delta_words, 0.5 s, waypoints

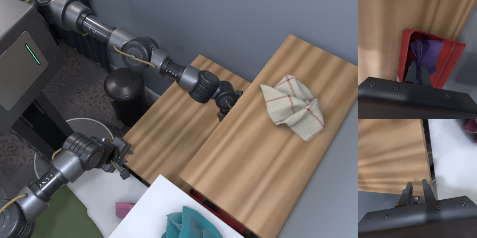R -212 977 369, 22 93 29, -57 37 -74, 26. L 207 996 456, 39 87 -30, 69 -49 -53, 9. Base. Camera 1842, -2 88 47, 100 3 0

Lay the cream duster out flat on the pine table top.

R right 0 L left 2 up 3 away 2 tipaway 0 open 3 B500500500
